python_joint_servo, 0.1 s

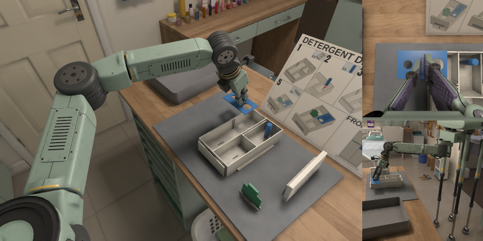R joints -50 104 90 86 87 68 -23, 892 41 919, 43 -8 -90, -26 -97 -4, 5. Torso joints 619. Camera 319 -242 1429, 50 51 -70, 66 -75 -8
arm.servo_j([-0.874, 1.822, 1.574, 1.503, 1.523, 1.182, -0.399])
arm.gripper.move(0.005)
torso.move(0.619)

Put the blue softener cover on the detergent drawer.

arm.servo_j([-0.888, 1.764, 1.510, 1.485, 1.431, 1.192, -0.015])
arm.gripper.move(0.000)
